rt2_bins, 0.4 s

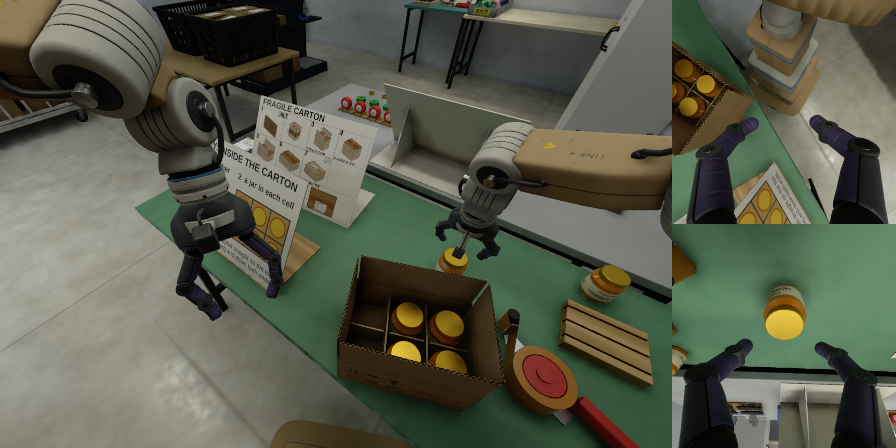R 549 -213 124, 30 -16 -94, 47 88 0, 73, tips 0 -45 146, 0 45 147. L 264 168 282, -36 -23 -90, -54 84 0, 60, tips 0 38 146, 0 -38 147. Base. Camera 101 13 626, 68 11 -72, 16 -99 0

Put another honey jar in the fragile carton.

0 128 128 97 128 128 128 129 128 132 128 128 124 128 128 128 128 128 128 128 133 128 128 128 128 128 128 128 128 128
